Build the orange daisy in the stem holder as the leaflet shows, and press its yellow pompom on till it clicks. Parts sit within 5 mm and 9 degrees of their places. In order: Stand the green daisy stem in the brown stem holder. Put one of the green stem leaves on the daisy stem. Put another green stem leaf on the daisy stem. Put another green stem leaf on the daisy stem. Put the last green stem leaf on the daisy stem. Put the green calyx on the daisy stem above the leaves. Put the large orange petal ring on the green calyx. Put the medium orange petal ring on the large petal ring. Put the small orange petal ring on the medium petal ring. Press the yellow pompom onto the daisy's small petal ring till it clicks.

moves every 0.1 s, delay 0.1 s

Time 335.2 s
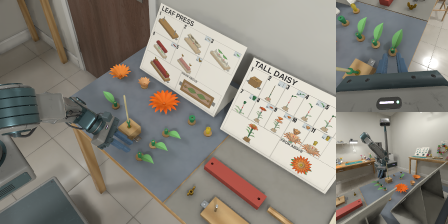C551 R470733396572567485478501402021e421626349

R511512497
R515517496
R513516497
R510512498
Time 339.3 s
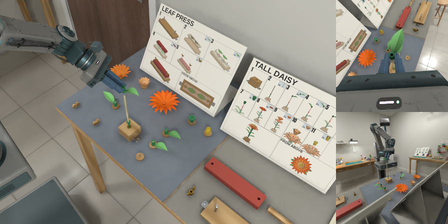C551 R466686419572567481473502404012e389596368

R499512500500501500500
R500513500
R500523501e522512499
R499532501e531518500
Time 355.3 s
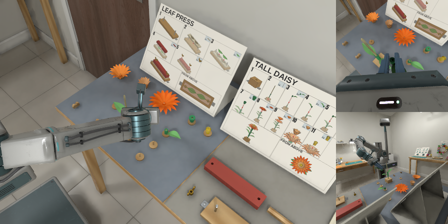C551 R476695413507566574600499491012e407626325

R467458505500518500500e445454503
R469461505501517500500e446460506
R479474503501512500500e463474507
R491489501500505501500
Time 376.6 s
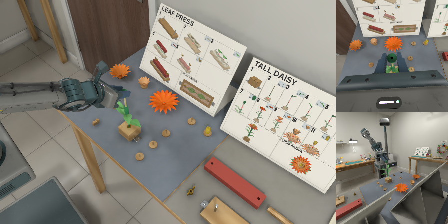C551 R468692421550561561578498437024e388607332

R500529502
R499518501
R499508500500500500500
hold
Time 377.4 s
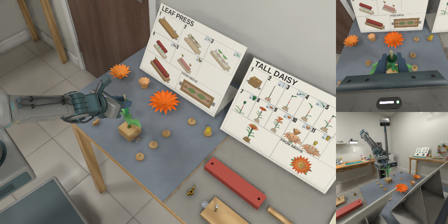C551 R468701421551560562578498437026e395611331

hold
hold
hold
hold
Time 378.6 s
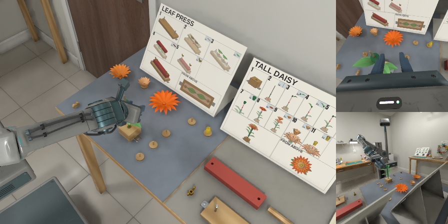C551 R483700413524566571595499469036e403631317

R530530514497483501500e546544513
R528531517496483501500e545543521
R527534519496482500500
R525533519497483500500
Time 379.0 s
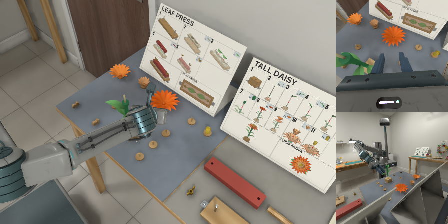C551 R495714420504570572600499496036e423650325

R516522513498489500500
R507510506
R502502501500499499500
hold
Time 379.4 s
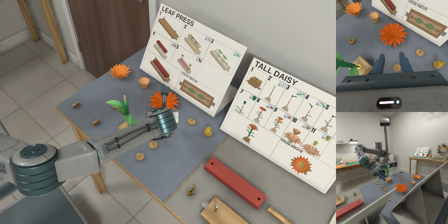C551 R498718423499571571600499503036e430657331

hold
hold
hold
hold
R499510509500500500536
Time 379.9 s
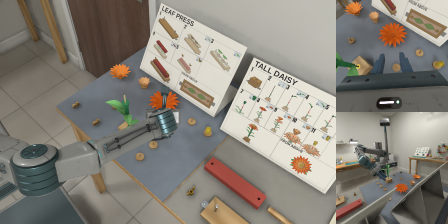C551 R498719423499570571600499503036e430657331

R499520517
R499525522
R500523521e510514513
R499523520e510515513
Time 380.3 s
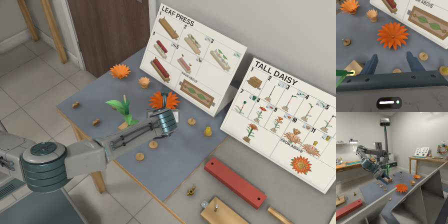C551 R498728431498570571600499503072e434662336

R499524520e509514513
R499523519e508513513
R499520518e507511513
R500517514e505510510
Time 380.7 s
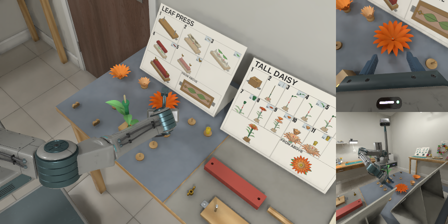C551 R498738439498570571600499503072e437668342

R500513511e504508508
R500507506e502505504
hold
hold
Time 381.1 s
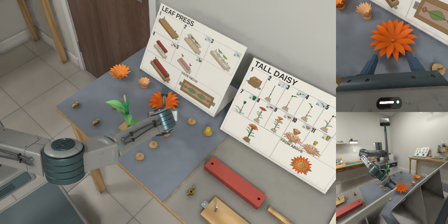C551 R498741442499570571600499503072e439670344

hold
hold
R500500500500500500486
hold
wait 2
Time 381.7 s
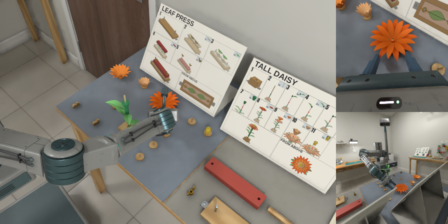C551 R498741442499570571600499503064e439670344

R500500500500500500492
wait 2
R500492500
R500482500
R499470498499502500500
R498462495499504500500
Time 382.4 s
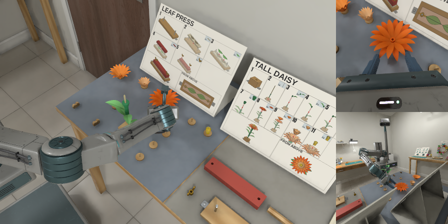C551 R498734442500571571600499501064e437665344

R496457488500507500500e486467485
R495456480501510500500
R493456475501513500500
R492455474500515500500
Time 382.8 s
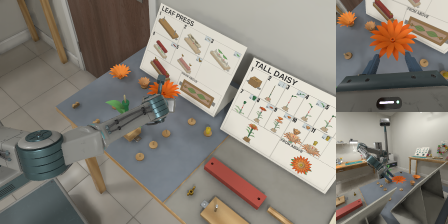C551 R495713433512570570599499484064e429648336

R492456473500515500500e466454483
R491456472500515501500e463456485
R487457472500515501500e459456489
R482459473500515500500e454454492
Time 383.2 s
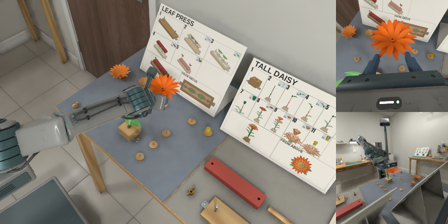C551 R491697423526571566593499465064e412628330

R475463475500515500500e449456495
R468469476500514500500e445458498
R460478480500512500500e443464499
R454486485500510500500e444469501
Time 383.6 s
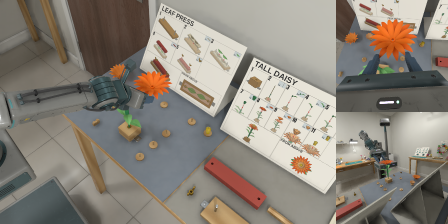C551 R475683412541570558583499444064e389609329

R451495490500508500500e448476501
R453501494500506500500
R468503497
R485502499
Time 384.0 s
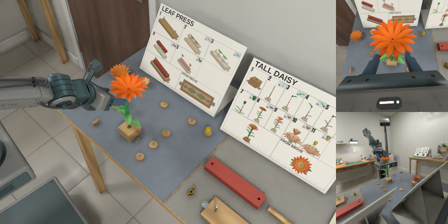C551 R459683410545570555578498438064e370601330

R496501500
hold
hold
hold
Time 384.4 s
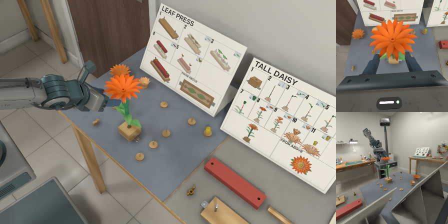C551 R458683410544571555579499438064e369601330

R501507500500501500500
R500513500
R500513500
R499512500
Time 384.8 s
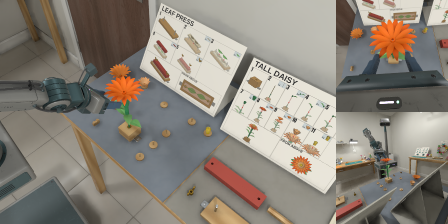C551 R458687410545570555578499438064e372602330

R499517501
R500523503
R500520502
R499514501
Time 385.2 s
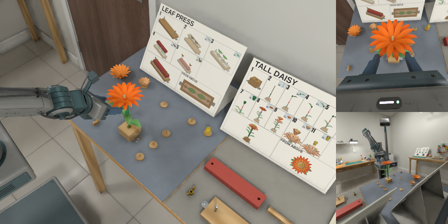C551 R458695410545570555578499438064e377603330

R499506500
R500502500
hold
hold
R500500500500500500514
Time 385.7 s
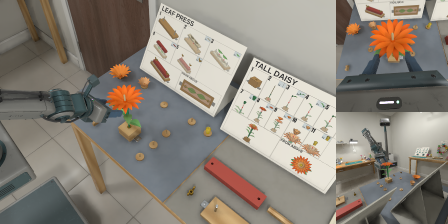C551 R458697410545570555578499438064e378604331

R500500500500500500509
hold
hold
hold
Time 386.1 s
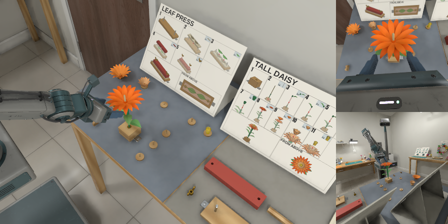C551 R458697410545570555578499438073e379604331

hold
R492485494
R483471492
R479472510501498499500
R481483536502496499500
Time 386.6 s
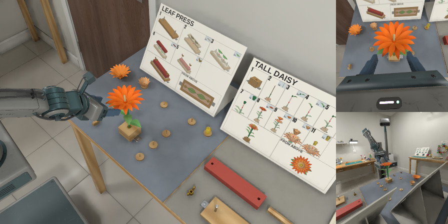C551 R453689409545570555578499438073e368601330

R484491551501496500500
R484494554501496500500
R485498556501496499500
R489504554502497499500
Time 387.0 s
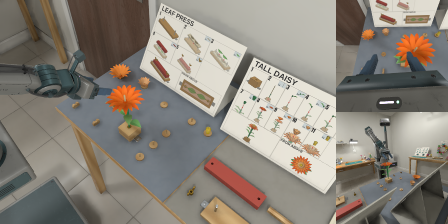C551 R445686433542569559582499443073e373595344

R491509550502498500500
R492513545501498500500
R494516541501498499500
R496519538e528506531
